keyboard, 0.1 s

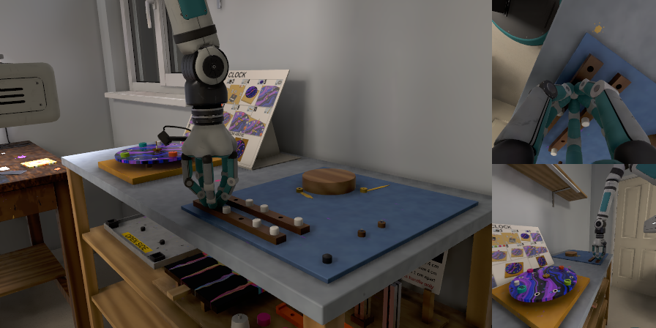R -76 259 768, 0 100 0, 96 0 27, 10, tips 0 -13 147, 13 -4 147, 8 11 147, -7 11 148, -12 -4 148. Base. Camera 295, -1 24 97, 100 4 0

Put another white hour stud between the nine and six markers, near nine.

> a1 r6 w1 x10 ring 0 1 1
